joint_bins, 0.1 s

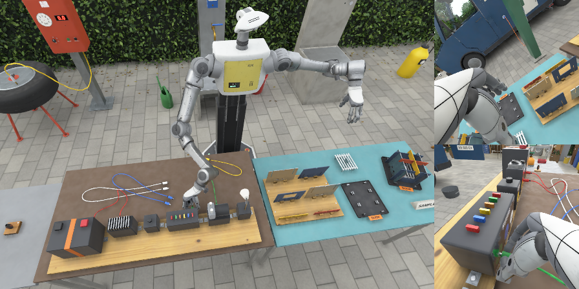R joints 28 29 -40 74 -2 -80 144, 716 -369 854, 52 7 -85, -4 -99 -10, 2, tips 18 37 122, 19 63 123, 7 49 68, -11 47 60. L joints -9 73 37 134 76 -90 30, 441 511 1243, 0 0 -100, -100 0 0, 104, tips 9 10 133, 25 -112 135, 6 -113 135, -11 -113 131. Torso joints 865. Base. Camera 1230 -309 2114, -61 9 -79, 14 99 1

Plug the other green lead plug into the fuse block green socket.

126 128 128 130 127 128 128 10 128 127 128 128 129 128 128 128 128 128 128 128 128 128 128 128 128 128 128 255 128 128 128 128 128 128 128 128 128 128 128 128 128 128 128 128
